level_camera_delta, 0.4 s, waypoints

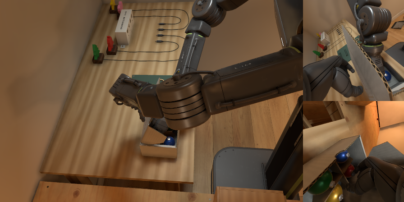R -68 915 592, -48 84 26, -25 16 -96, 12, tips 12 22 104, 13 57 105, 5 37 62, -8 34 55, -18 33 50. L -104 796 575, 9 96 -27, -6 -26 -96, 25, tips 12 -13 104, 12 -66 105, 5 -37 62, -8 -34 56, -18 -33 50. Base. Camera 983, -8 78 62, 100 10 0

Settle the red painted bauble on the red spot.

R498492490482509508500t500500500i500500500m500500500r500500500l500500500 L500500500500500500499t500500500m500500500r500500500l500500500 B500500500
